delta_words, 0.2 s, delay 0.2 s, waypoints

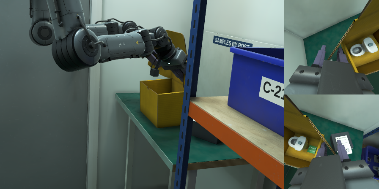R 186 250 1155, 64 68 34, 65 -25 -72, 34. L 94 252 1449, 71 69 14, -16 35 -92, 37. Base. Camera 467, 2 27 96, 100 -7 0

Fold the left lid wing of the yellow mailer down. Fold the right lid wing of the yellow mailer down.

R left 34 down 1 away 22 tipaway 8 cw 13 close 15 L left 16 up 2 near 37 tipnear 9 ccw 13 tipright 5 close 16 B500500500
